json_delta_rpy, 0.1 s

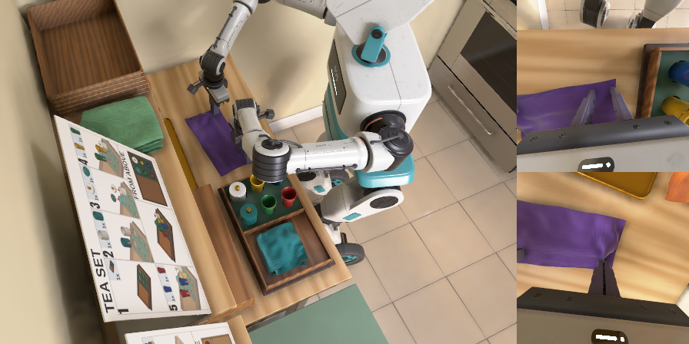R 502 -166 33, 4 -8 -100, 47 -88 9, 2. L 402 22 14, 0 -1 -100, -47 89 -1, 37. Base. Camera 437 776 1230, -5 -49 -87, -100 7 3

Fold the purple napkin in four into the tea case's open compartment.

{"right": {"position": {"x": 0.8, "y": -0.8, "z": -1.7}, "rotation": {"roll": -1.2, "pitch": -0.8, "yaw": 0.1}, "grip": 0.00}}
